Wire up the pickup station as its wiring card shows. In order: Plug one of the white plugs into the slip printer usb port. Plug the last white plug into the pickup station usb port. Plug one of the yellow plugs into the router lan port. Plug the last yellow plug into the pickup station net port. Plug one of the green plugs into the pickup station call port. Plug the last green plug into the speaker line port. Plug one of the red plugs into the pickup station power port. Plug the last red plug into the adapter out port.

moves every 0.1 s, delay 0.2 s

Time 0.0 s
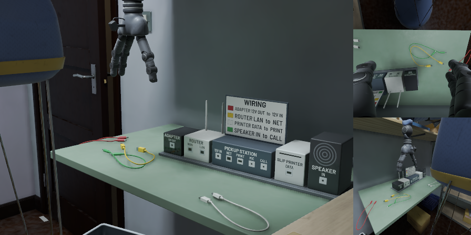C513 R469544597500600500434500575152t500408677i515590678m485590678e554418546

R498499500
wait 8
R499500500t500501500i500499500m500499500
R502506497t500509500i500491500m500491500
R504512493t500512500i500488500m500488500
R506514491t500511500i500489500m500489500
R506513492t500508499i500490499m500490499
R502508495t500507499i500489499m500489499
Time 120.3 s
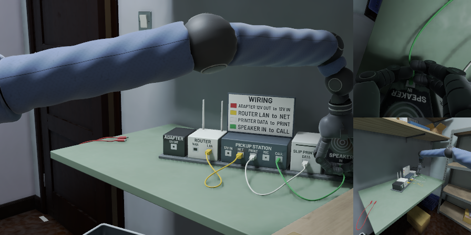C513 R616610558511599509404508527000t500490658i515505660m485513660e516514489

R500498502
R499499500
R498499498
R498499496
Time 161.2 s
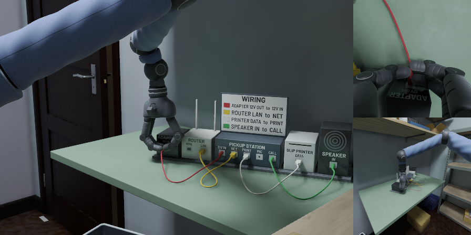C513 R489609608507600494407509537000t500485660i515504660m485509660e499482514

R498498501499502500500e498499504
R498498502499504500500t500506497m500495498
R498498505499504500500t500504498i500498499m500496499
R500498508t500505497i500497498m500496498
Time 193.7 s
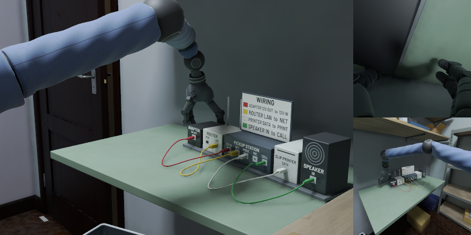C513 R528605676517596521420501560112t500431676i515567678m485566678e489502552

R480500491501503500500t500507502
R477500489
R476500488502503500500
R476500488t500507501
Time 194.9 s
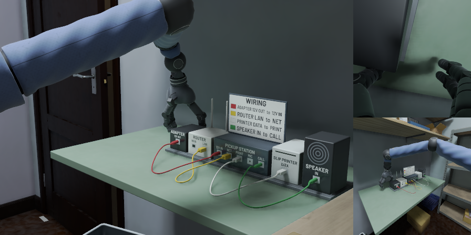C513 R509605664515596522417501555110t500434677i515567678m485566678e495496540

R481501485
R483501487t500502501
R487501490
Rt500501501
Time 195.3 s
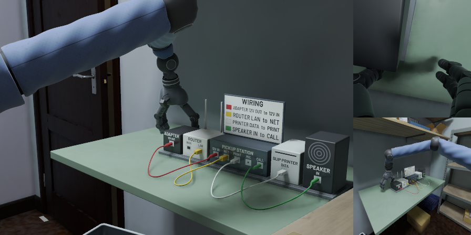C513 R502605659515596522415501553109t500434677i515567678m485566678e497495535

Rt500502500
hold
Rt500501500
hold
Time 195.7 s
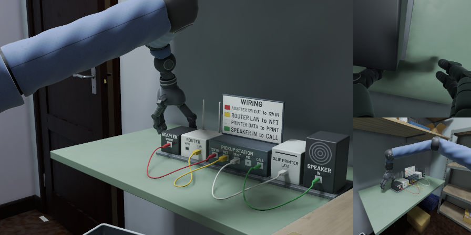C513 R501605658515596522416501554110t500434677i515567678m485566678e497495534

hold
R498499501t500508500i500492500m500492500
R499497505t500511500i500489500m500489500
R495495510i500489500m500488500
R489493514500503500500t500506500i500489500m500488500e492499515
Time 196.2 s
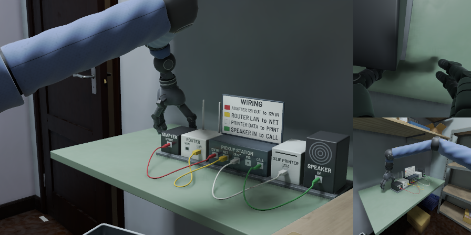C513 R501605658515596522417501555104t500436677i515563678m485563678e497495535

R482492517t500504500i500488499m500488498e488497520
R477492517499502501500t500504500i500488495m500488493e487498522
R473492511498503501500t500506500i500488489m500488487
R470492503498502501500t500510493i500487483m500488484
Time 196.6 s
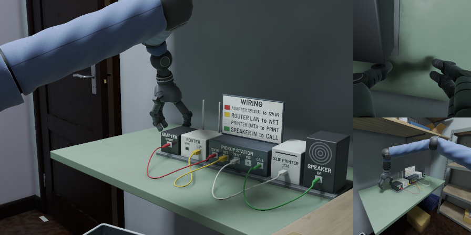C513 R495602665515597521418501558080t500445677i515549678m485548677e492494542

R470493487498501501500t500511490i500489487m500489489
R472495473498501502500t500512485i500490492m500489494
R474496466497501502500t500512487i500490498m500490498e507494483
R474497465497500502500t500509491i500488499m500489499e504490484
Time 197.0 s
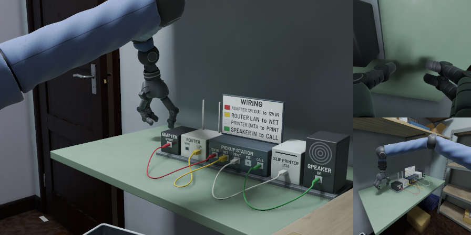C513 R484600664514597518420501560056t500455671i515534662m485534662e490492544

R473497466497500502500t500507496i500495500m500495500e498480485
R474496465496501502500t500505499i500495500m500495500e497480485
R479496463496501502500t500505500m500498500e503489483
R487498462496500502500t500504501e507496481
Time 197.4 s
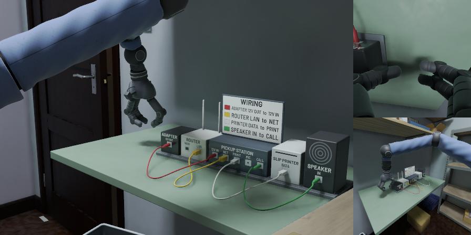C513 R472598647512598514421501561031t500469658i515522660m485522660e491483534

R500499462496500501500t500504501i500500499e509498478
R511501464495501501500t500505499i500498499m500497499e510500476
R521502469496501501500t500504500i500499500m500499500e510502477
R526502474496500500500t500504498i500497499m500497499e504493479
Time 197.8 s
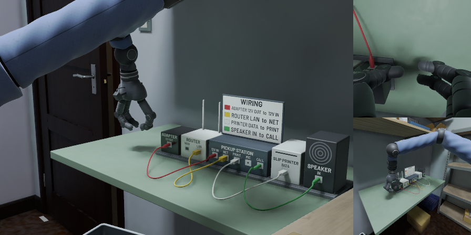C513 R468598632511599510421503561024t500473659i515520660m485520660e494481526

R528501475496500500500t500507497i500494498m500494498e499485481
R527501477496501500500t500501500i500499500m500499500e501490482
R521501482i500502501m500503501e504499486
R514500488i500504502
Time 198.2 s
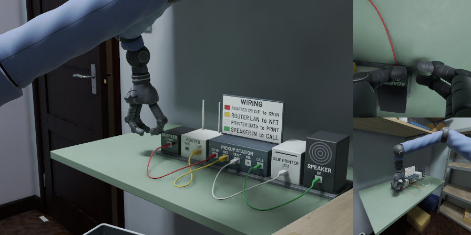C513 R481599618510599504421506562013t500480656i515517658m485516659e496476514

R506499494499500499500t500499501
hold
hold
hold
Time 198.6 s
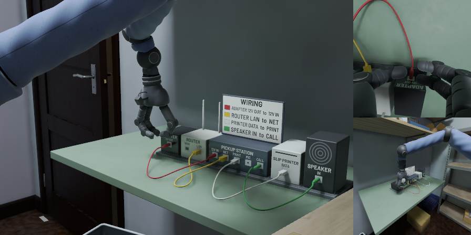C513 R486599613511599502422507562019t500478658i515520660m485520660e497476512

R501504502499501501500
R503510504498501502500
R503514506498501502500
R503515507498502501500
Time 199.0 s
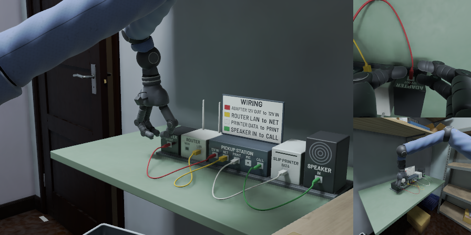C513 R487601614510600501422507562019t500478658i515520660m485520660e497478514

R503514506498502501500
R502511505498501501500
R501506503
hold
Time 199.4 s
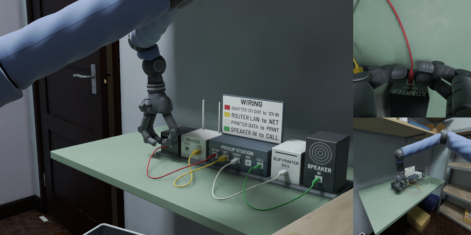C513 R488607616507600497423507564019t500478658i515520660m485520660e498482518

hold
hold
R498497500t500506500i500495500m500495500
hold
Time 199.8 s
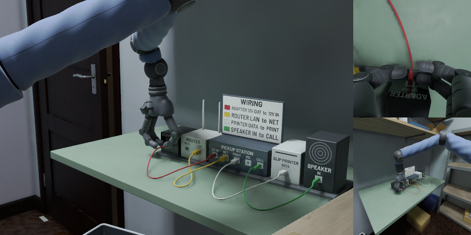C513 R489609617507600496423507564019t500478658i515520660m485520660e498483519

R499497501i500495500m500495500
Rt500503500i500495500m500495500
Rt500498500i500495500m500495500
R498499500i500495500m500495500
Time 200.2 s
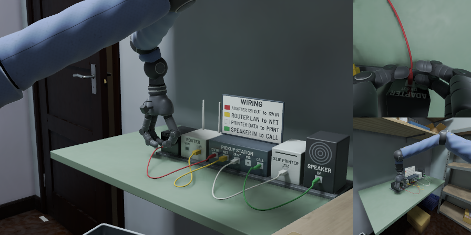C513 R489609617507600497423508564009t500483659i515515660m485516660e498483519

Ri500495500m500495500
Ri500495500m500495500
Rt500503499i500499499m500499499
Rt500505498i500499498m500499498
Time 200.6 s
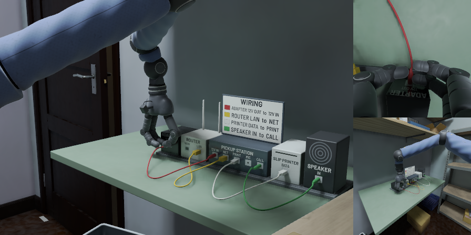C513 R489609617507600497423507564005t500482659i515509660m485510660e498483519

Rt500506498i500499498m500498498
R498499499t500504498i500499499
Rt500504498i500498499m500496498
Rt500503499i500499500
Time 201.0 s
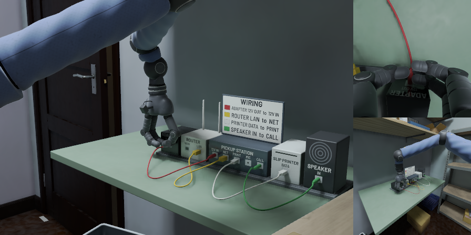C513 R489609617507600497423507564002t500484658i515508659m485510660e498483519

R498498499t500502500i500500501m500498499
Rm500497499
Ri500499500
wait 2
R498499499t500502499
R497499499
hold
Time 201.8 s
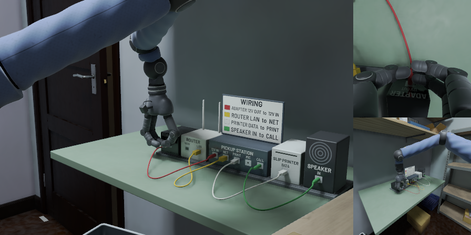C513 R488608617507600497423507564001t500486658i515507659m485510660e498483519

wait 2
Rt500501499i500501500m500498499
R499498500t500499500i500505501m500502500
Rt500496500i500509501m500506500
R498498500t500495501i500510501m500508500
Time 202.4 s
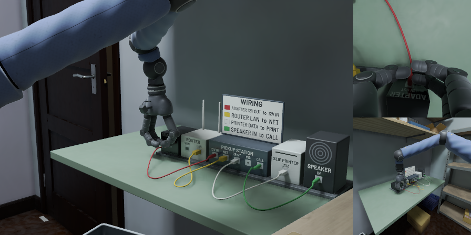C513 R488608616507600497423507564001t500486658i515508659m485510660e498483519

Rt500496500i500507500
Rt500498500
hold
hold
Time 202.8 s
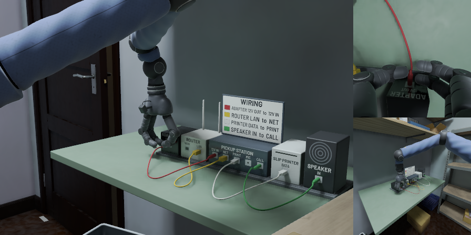C513 R488608616507600497423507564014t500481658i515518660m485518660e498483519

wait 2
R500499501e500499500
R501500502502498499500
R502500502503497498500
R502500502503497497500
R501499503502497498500
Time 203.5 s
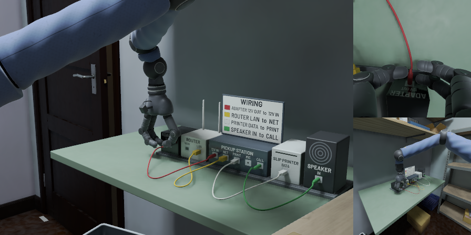C513 R488609617508600498422507563015t500481658i515518660m485518660e498482518

hold
hold
R499499500
hold
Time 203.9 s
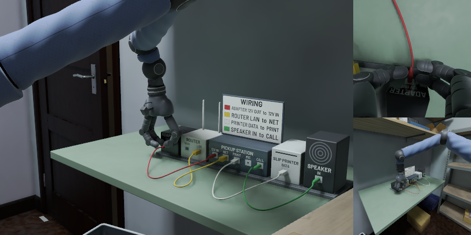C513 R489609618510600501421507560015t500481658i515518660m485518660e498482517

hold
Rt500505500i500496500m500495500
Rt500506500i500495500
R499500500i500495500m500494500
Rt500499500i500495500m500494500
R498499500i500495500m500494500
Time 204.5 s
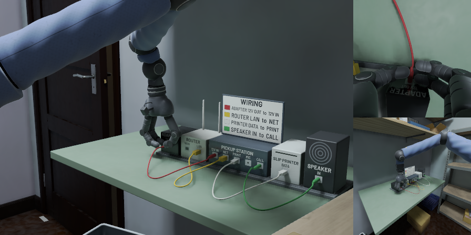C513 R490609618510600501421507560006t500485659i515514660m485514661e498482517

Ri500495500m500499499
Ri500495500
R499499500i500495500m500501499
Ri500494499
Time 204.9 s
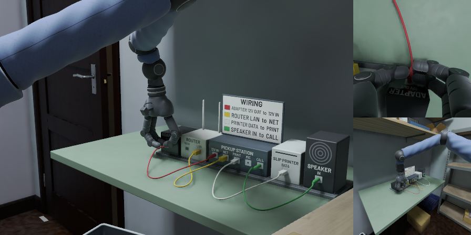C513 R489609618510600501421507560004t500483659i515509661m485511660e498482517

Rt500503499i500498498m500499499
Rt500505498i500498498m500497499
Ri500498498
hold
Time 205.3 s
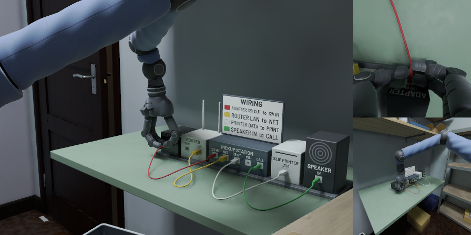C513 R490609618510600501421507560002t500484659i515507660m485510659e498482517

Rm500497499
Rt500505498i500496498
Rt500506497m500496498
Ri500495497
R498499500t500507497m500495498
R498499499t500507496i500495497
R497499499t500508496i500494497m500494498
Rm500494497
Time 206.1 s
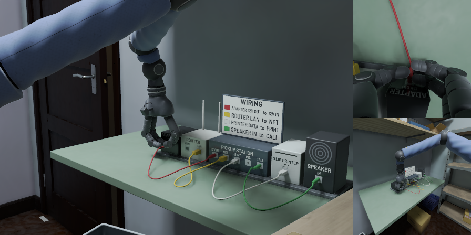C513 R490609618510600501421507560002t500484659i515507660m485510660e498482517

R497499498t500509495i500493496m500493497
Rt500510495
Ri500493496m500492496
Rt500511494i500492496
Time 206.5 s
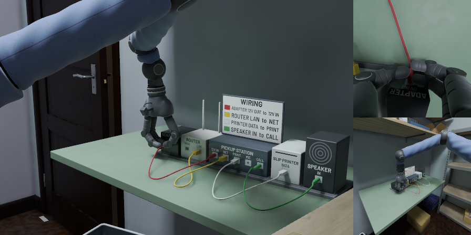C513 R489609617510600501421507560001t500484659i515506660m485510660e499482517

hold
Rt500507495i500497497m500496497
Rt500500498i500507499m500503499
Rt500495500i500513500m500508500
Rt500494500i500512500m500509500
Rt500495500m500507501
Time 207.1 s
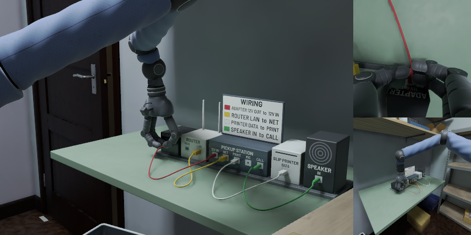C513 R489609617510600501421507560003t500484659i515509660m485511659e499482517

R499499501
Ri500501500
hold
Rt500501500
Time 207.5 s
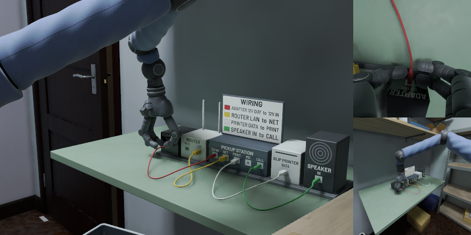C513 R489609617510600501421507560017t500479658i515519660m485519660e499482517

Rt500501500
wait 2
R499498501499502501500t500505500i500495500m500495500
R499498502498503501500
R499498502i500495500m500495500
Rt500499500i500495500m500495500
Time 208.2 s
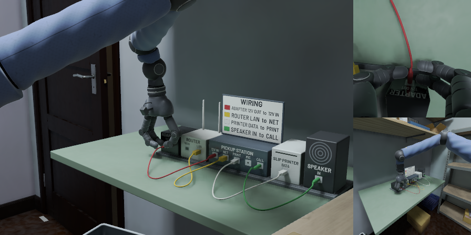C513 R489609618509600499422507562010t500483658i515516660m485516660e498483518

Rt500498500i500495500m500495500
Ri500495500m500495500
Ri500495500m500495500
Rt500502499i500500499m500499499
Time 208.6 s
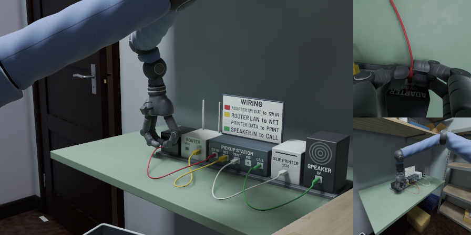C513 R489609618509600499422507562006t500482659i515511660m485510660e498483518

Rt500504498i500499498m500499498
R499499499i500500499
R498499498t500505499i500498500m500497499
R497499498t500504499i500498500
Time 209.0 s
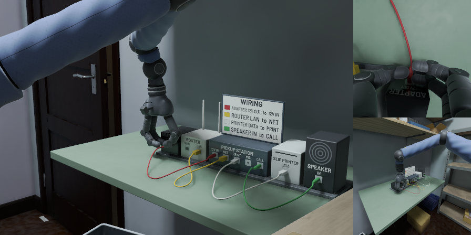C513 R489609618509600499422507562003t500483658i515509659m485510660e498483518

Rt500505498
Ri500497499m500495498
Rt500506497m500494497
Ri500497498
Rt500507496i500496498m500493497
R498499501t500508496
R499498501
R500498502t500509496i500496498m500492496
R501498503
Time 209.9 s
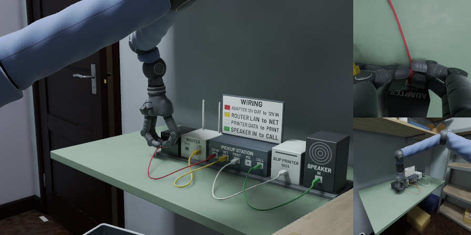C513 R489609617509600499422507562002t500484659i515507659m485510661e498482518

R501499503t500510494i500494497m500490495
hold
R500499502500500500500
hold
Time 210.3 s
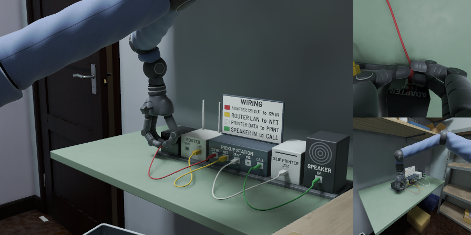C513 R489609618509600499422507562000t500485660i515506658m485510661e498483518

Rt500510494
R499498501t500505496i500501500m500496497
R499498500t500492499i500516502m500511500
Rt500481501i500524503m500517501
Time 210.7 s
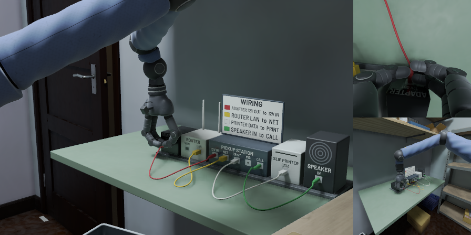C513 R489609618509600499422507562000t500485660i515505658m485510661e498483518

Rt500479503m500524502
Rt500484502i500518501m500518501
Rt500493500
R497495498
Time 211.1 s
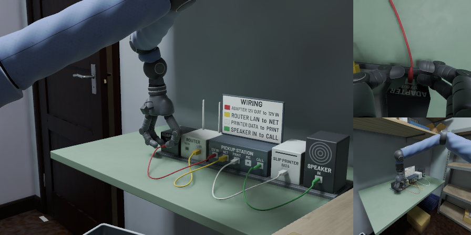C513 R489609618509600499422507562038t500467661i515527661m485528662e498483518

R496490497502500500500i500503500
R495482496503500499500
R494476493504500499500e500488480
R489473487507500497500e501486468
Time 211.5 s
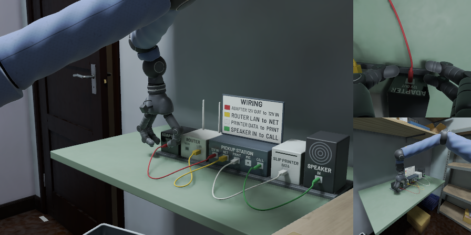C513 R489606617509600501422506563050t500463660i515535661m485535662e498481515

R485473479510500495500e504488456
R481474470513500493500e505489447
R478475465515501491500
R477478466514501491500
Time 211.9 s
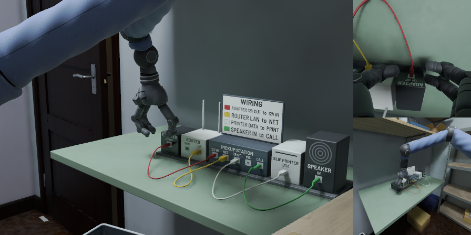C513 R484595610515598514422503563050t500463660i515535661m485535662e499474496

R480482471512500492500
R485487479508500494500e498496471
R490492487505500496500e498497482
R495495495
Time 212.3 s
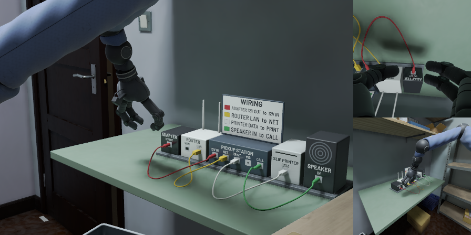C513 R476585596528590533423500564050t500463660i515535661m485535662e499470478

hold
R499499500
hold
hold
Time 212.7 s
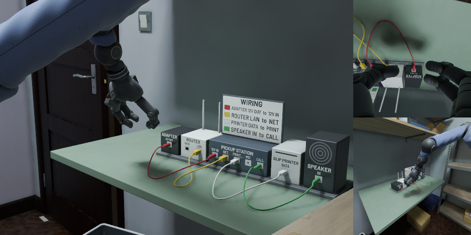C513 R474584594530588536423500564050t500463660i515535661m485535662e498470476

hold
hold
hold
hold
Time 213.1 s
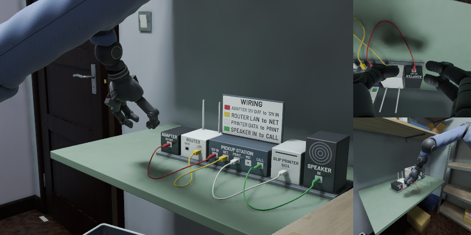C513 R474584594530588536423500564050t500463660i515535661m485535662e498469476

hold
hold
hold
hold
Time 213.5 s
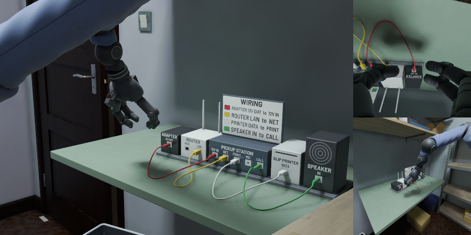C513 R474584594530588536423500564050t500463660i515535661m485535662e498469476

done
